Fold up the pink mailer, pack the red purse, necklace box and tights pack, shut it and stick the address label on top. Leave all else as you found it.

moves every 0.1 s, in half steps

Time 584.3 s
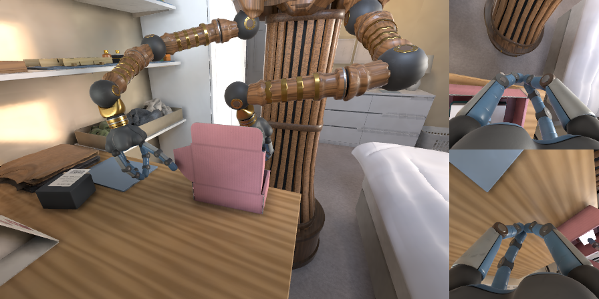C525 R432591405525597492592474471134t500487680i512500680m500640660r493502678e426489510 L540586431536587533564451559132t500510679i513499681m500359660r487500681e616505394

R503500500 L512528505
R506500511 L509526505m499502501
R512496532e492496525 L507522504
R519494545e487490539 Lm500502501
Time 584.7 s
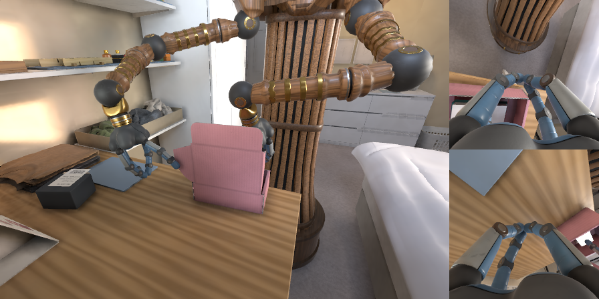C525 R433590410525597492592474470134t500487680i512500680m500640660r493502678e425489513 L540588431532590530566456561130t500510679i513499681m499361661r487500681e619506394

R522498551e487494542
R528502548m501500500e491502537 Lm501500500
R534504543m503501500e494502532 Lm502499499
R544508538500500500500m505502499 Lm502498499
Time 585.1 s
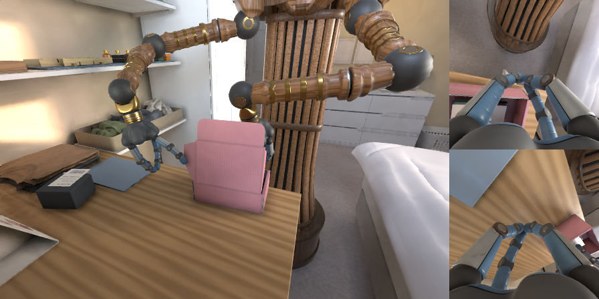C525 R439591419525597491592474469133t500487680i512500680m499639662r493502678e423487522 L540588431532590530566456561130t500510679i513499681m500361661r487500681e619506394

R552508534500504500500m506503498 L509516502m502497498
R558506531500510500500m506502498
R563502531500518500500m506500499e496496523 Lm501497498
R551500523500518500500m503498500e497496516
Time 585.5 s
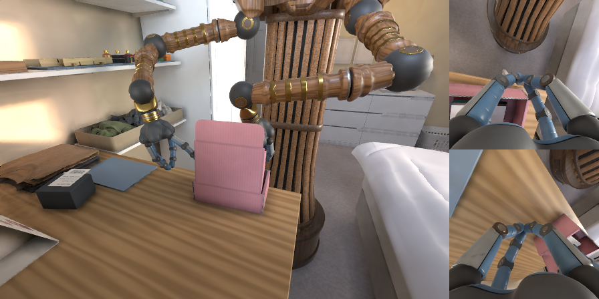C525 R450593425524596489588474461132t500487680i512500680m504639661r493502678e422487530 L541588431532590530566456561131t500510679i513499681m501359660r487500681e619506394

R526498509m498498501 Lm500498499
Rm493501499 Lm499499500
Rm490505497 Lm499501500
Rm490505497 Lm499502501
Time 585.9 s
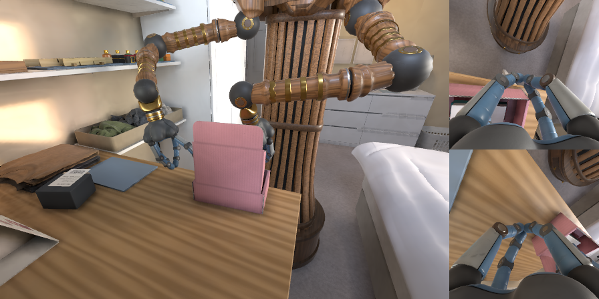C525 R453593426524596488587473458132t500487680i512500680m497638662r493502678e422487531 L540588431532590530566456561131t500510679i513499681m500359660r487500681e619506394

R503500500m493505496 Lm499503502
Rm499506496 Lm500503501
Rm507505497
R497496497502498501500m510504497 L510518504512500486500m501502501
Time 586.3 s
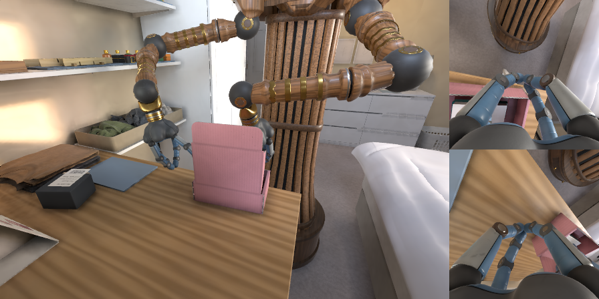C525 R453593426524596488587474458136t500487680i512500680m497642660r493502678e422487531 L540588431532590530566457561129t500510679i513499681m500362661r487500681e619506394

R466494484502488501500m510501499 L511528512505496491500m501500500
R434492469500478500500m510498501 L511538520498492499500m501498498
R419484462500480500500m506495502 L509544523495490503500m501497498
R419472462500488500500m499496502e505490457 L507546522493488505500m500497498e509522508
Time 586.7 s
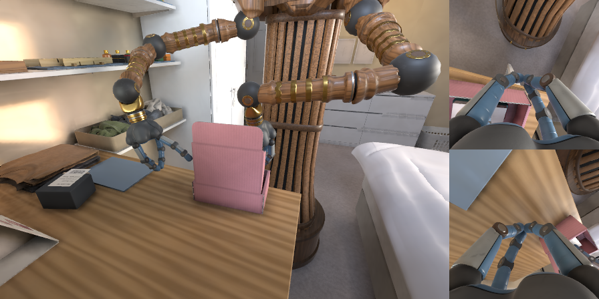C525 R439590420525596492591473470132t500487680i512500680m508638661r493502678e422488525 L540593434521595522566470569132t500510679i513499681m500359660r487500681e624508394

R426460463m493499501e504480459 L506544521493488505500
R437452466500500503500m493502499 L503544518493488505500
R467434468502500507500m496502499 L501544517492488506500m499502501
R495416469502500510500m498502499e499448470 L501542514492490506500m499505503
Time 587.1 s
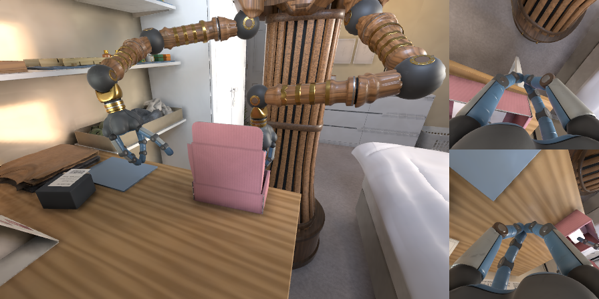C525 R427578413523597493592476470133t500487680i512500680m500639661r493502678e423482518 L539600437507599509562488578133t500510679i513499681m500357659r487500681e629511394

R512402468502500510500e499438473 L502530510500494500500m499506503
R518402470502500507500e502442470 Lm499506503
R526414473502500507500e505446467 L507514504m499506503
R540430472e508454467 Lm500506504e489510506
